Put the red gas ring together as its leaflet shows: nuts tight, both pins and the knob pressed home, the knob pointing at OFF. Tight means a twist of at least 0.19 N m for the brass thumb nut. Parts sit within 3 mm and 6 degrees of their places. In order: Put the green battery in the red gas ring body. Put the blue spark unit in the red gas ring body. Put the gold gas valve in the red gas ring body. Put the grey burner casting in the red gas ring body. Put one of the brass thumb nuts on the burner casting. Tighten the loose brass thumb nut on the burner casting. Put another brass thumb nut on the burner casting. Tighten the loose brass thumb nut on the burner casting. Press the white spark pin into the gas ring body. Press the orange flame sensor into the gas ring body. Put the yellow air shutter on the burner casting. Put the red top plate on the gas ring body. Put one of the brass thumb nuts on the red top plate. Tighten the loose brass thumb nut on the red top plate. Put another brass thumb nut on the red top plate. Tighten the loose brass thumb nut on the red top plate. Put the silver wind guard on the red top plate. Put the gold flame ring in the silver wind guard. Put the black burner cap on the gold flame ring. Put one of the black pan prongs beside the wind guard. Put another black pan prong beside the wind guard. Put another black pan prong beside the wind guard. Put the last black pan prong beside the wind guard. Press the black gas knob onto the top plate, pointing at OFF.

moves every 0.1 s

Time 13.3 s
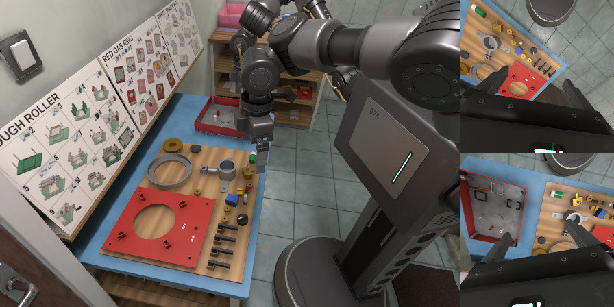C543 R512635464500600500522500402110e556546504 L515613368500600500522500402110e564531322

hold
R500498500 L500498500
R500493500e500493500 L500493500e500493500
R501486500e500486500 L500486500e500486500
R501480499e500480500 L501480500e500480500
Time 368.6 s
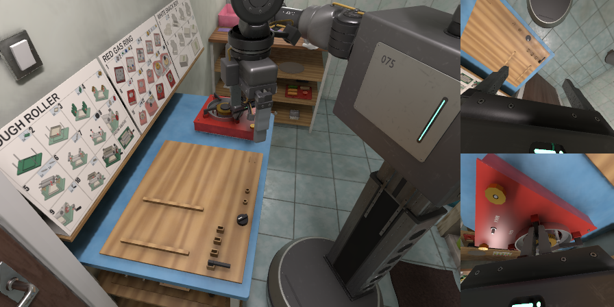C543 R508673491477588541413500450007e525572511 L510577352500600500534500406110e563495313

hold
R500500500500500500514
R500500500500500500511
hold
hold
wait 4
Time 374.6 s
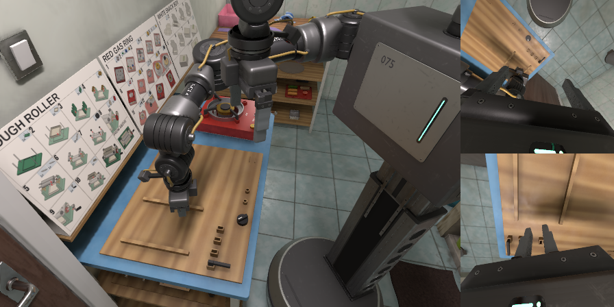C543 R469660357494600506489493599021e492575407 L510577353500600500534500406110e563495313

R533500458496515499500
R534501460497514499500
R529502465498512499500
R524505471498509499500
R515506482498505500500
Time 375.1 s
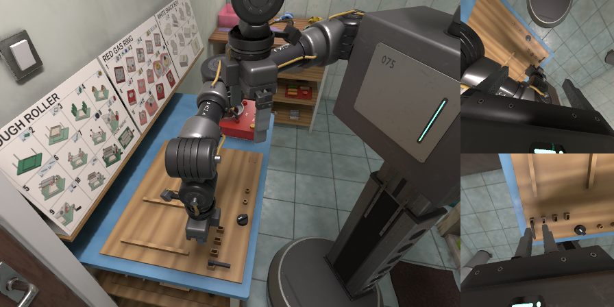C543 R485661337497600502513498599021e498579393 L510577352500600500534500406110e563495313

R506504494499502500500
R500501500
hold
hold
hold
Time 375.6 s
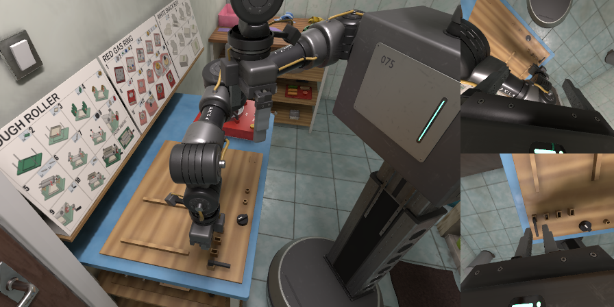C543 R486663336497600501515499599021e499579392 L510577353500600500534500406110e563495313

L505500493500499500500
L511500487500498500500
L518499479500496500500
L522499473500494500500
L524499470500492500500
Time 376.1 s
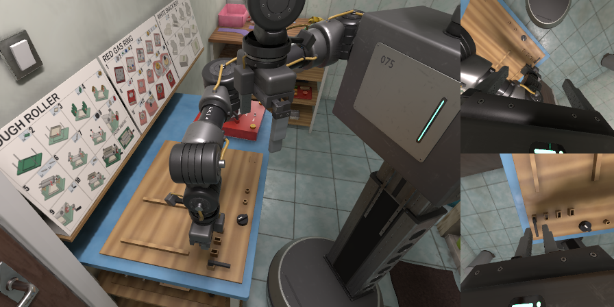C543 R486662336497600501515499599021e499579392 L516577344500600500539500408110e567492303

R501500499 L524500470500491500500
R503506497 L524500470500491500500
R505513495500501500500e504502493 L525500470500491500500
R507519493500502500500e506503491 L524500470500491499500
R507523492499503500500e506505490 L524500471500491499500
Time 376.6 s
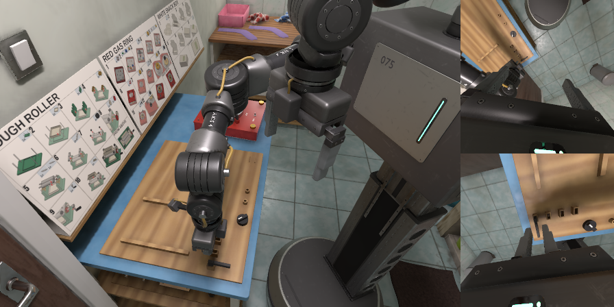C543 R488667334497600501516499599021e500581389 L529577328499600500554501416110e576491284

R505525495e506512492 L522499474500493499500
R503523498500502500500e506513495 L519499478500495500500
R501517500e505511497 L513500484499497500500
R500511500 L508500491
R500506500 L503500496500499499500
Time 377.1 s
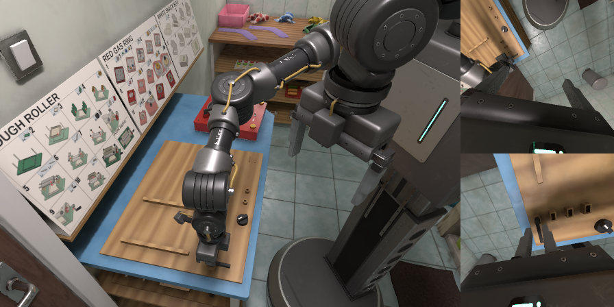C543 R490678332497600501519499598021e503586386 L538577318499600500561500421110e584490274

hold
hold
hold
hold
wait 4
R500500501
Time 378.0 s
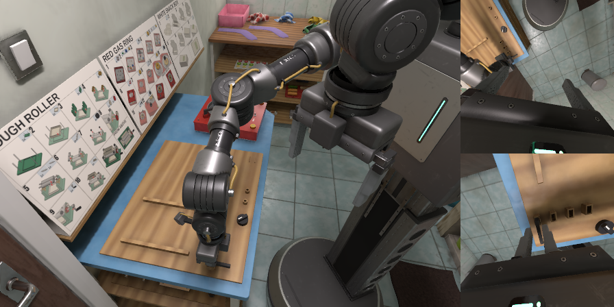C543 R490678332497600501519500598021e503586386 L538577318500600500562500421110e584490273

hold
hold
hold
R500507500
R500514501
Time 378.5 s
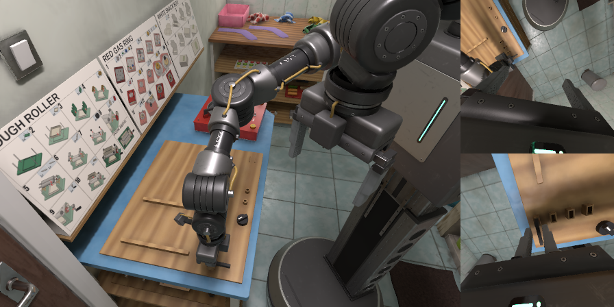C543 R490680333497600501519499598021e504587386 L538577318500600500562500421110e584490273

R500517501
R500517500
R500514500
R500509500
R500504500
